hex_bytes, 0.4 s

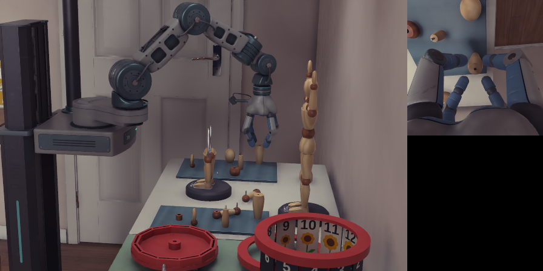R 198 541 2000, 0 100 0, 83 0 56, 44, tips 0 -31 157, 31 0 157, 0 31 158, -31 0 157. Base. Camera 631, 0 25 97, 100 -1 0

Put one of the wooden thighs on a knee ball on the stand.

7FE8028B9800800800BA3800800800800800800800800800800800800800800800
